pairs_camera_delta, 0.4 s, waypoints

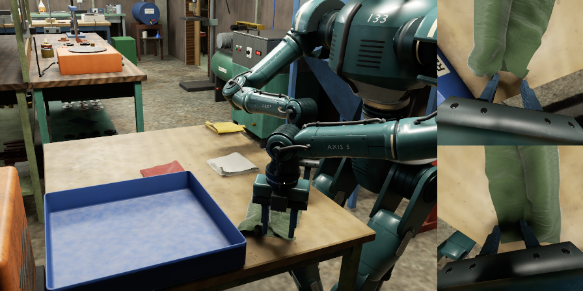R 196 115 1032, -3 95 30, -97 -10 21, 42. L 130 182 860, 0 90 44, 97 11 -23, 45. Base. Camera 518, 2 -93 -37

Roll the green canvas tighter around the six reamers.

R: position x=-27 y=-22 z=-15 grip=+30 | L: position x=-11 y=-37 z=+17 grip=+26 | base forward=+0 left=+0 turn_left=+0.0
